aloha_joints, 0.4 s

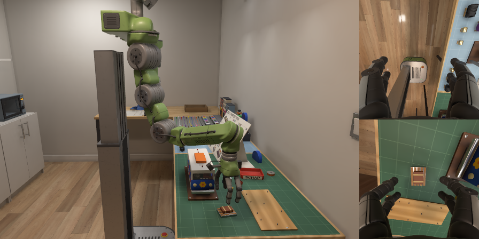R joints 34 8 6 90 132 132 -5, 417 -419 894, -1 1 -100, -22 97 1, 86, tips 19 -51 147, 18 51 146, -18 51 146, -18 -51 147. L joints 92 -22 57 81 70 -159 158, 69 548 1006, 0 0 -100, 100 1 0, 126, tips 18 74 147, 18 -74 147, -18 -74 147, -18 74 147. Torso joints 841. Base. Camera 195 -1272 1407, 4 97 -24, 100 -4 0
[1.608, -0.387, 0.998, 1.419, 1.214, -2.770, 2.759, 1.00, 0.018, 0.074, 0.147, 0.018, -0.074, 0.147, -0.018, -0.074, 0.147, -0.018, 0.074, 0.147, 0.587, 0.141, 0.109, 1.566, 2.300, 2.309, -0.088, 0.68, 0.019, -0.051, 0.147, 0.018, 0.051, 0.146, -0.018, 0.051, 0.146, -0.018, -0.051, 0.147, 0.841, 0.000, 0.000, 0.000]

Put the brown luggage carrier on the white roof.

[1.608, -0.387, 0.997, 1.420, 1.213, -2.769, 2.759, 1.00, 0.018, 0.074, 0.147, 0.018, -0.074, 0.147, -0.018, -0.074, 0.147, -0.018, 0.074, 0.147, 0.583, 0.154, 0.045, 1.521, 2.406, 2.134, 0.068, 0.69, 0.019, -0.051, 0.146, 0.018, 0.051, 0.146, -0.018, 0.051, 0.146, -0.018, -0.051, 0.146, 0.841, 0.000, 0.000, 0.000]
